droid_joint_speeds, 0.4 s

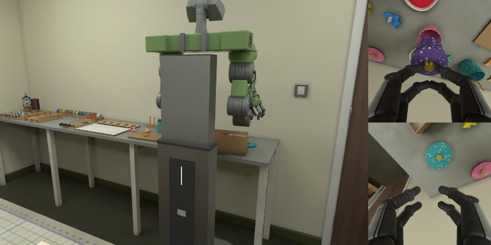R joints -6 -15 62 86 103 152 54, 514 -205 213, 33 -18 -93, 48 88 0, 35, tips 19 -25 146, 18 26 146, -18 25 147, -18 -25 147. L joints 3 -17 60 95 99 162 30, 487 252 224, 34 15 -93, -37 93 2, 19, tips 18 17 146, 18 -18 145, -18 -5 141, -18 5 141. Torso joints 746. Base. Camera -1165 -515 544, 87 44 -22, 45 -89 0

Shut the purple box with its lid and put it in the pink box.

[0.00, -0.04, 0.10, -0.06, 0.01, -0.01, 0.01, 0.72, 0.000, 0.000, 0.000, 0.000, 0.000, 0.000, 0.000, 0.000, 0.000, 0.000, 0.000, 0.000, 0.01, 0.02, -0.39, 0.17, 0.51, -0.56, 0.53, 0.97, 0.000, 0.000, 0.000, 0.000, 0.000, 0.000, 0.000, 0.000, 0.000, 0.000, 0.000, 0.000, -0.010, 0.000, 0.000, 0.000]
